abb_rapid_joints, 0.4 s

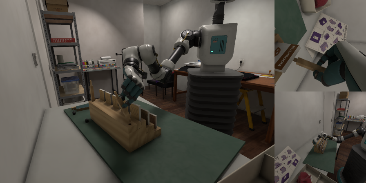R joints 43 26 79 38 -69 -74, 670 -421 208, 57 -41 -71, 58 81 -1, 4, tips 16 34 124, 16 59 125, 6 45 63, -10 43 57, -22 42 51. Torso joints 395. Base. Camera 1102 -246 387, -92 -26 -29, -26 96 -4
MoveAbsJ [42.7,26.4,79.0,37.7,-68.7,-74.4], vmax, fine, tool0;
g_MoveTo 3.6;
Set_thumb [15.8,33.6,124.1];
Set_index [15.9,59.3,125.5];
Set_middle [6.5,45.1,63.2];
Set_ring [-10.2,42.7,56.5];
Set_little [-21.7,41.5,51.1];
Set_torso [395.1];
Set_base [0.0,0.0,0.0];

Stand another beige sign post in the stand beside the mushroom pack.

MoveAbsJ [42.1,27.0,78.4,40.1,-67.3,-75.5], vmax, fine, tool0;
g_MoveTo 0.0;
Set_thumb [16.7,40.6,122.1];
Set_index [17.0,51.9,123.3];
Set_middle [6.4,45.2,63.7];
Set_ring [-10.3,42.9,56.3];
Set_little [-21.3,41.5,51.0];
Set_base [0.1,-0.1,0.0];
